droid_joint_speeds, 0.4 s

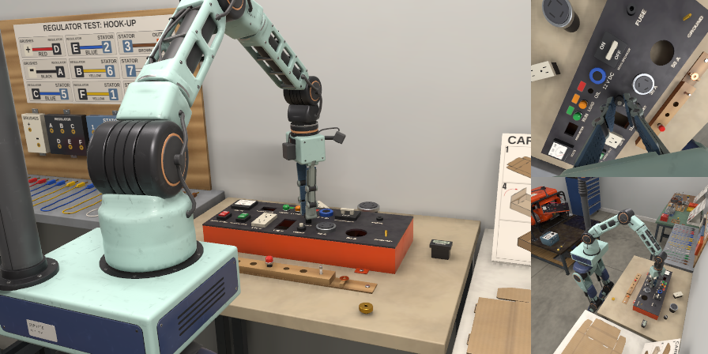R joints -8 49 -14 84 14 49 34, 605 -14 100, 0 0 -100, -71 -70 0, 20. Torso joints 417. Base. Camera -578 -494 560, 86 43 -28, 43 -90 -6

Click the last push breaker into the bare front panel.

[0.00, 0.04, 0.01, 0.00, 0.01, -0.05, 0.00, 0.93, 0.000, 0.000, 0.000, 0.000]
